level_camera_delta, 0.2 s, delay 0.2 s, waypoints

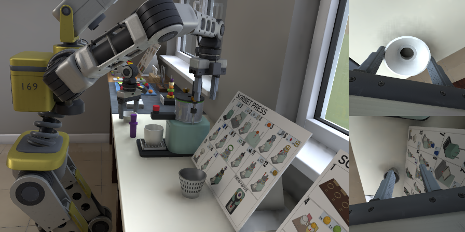R 116 234 976, 0 100 0, 86 0 52, 50. L -185 461 1434, 0 100 0, -61 0 -79, 84. Base. Camera 497, 2 30 95, 100 -8 0

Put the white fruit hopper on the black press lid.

R506522465499500500500 L500499500499501500494 B500500500
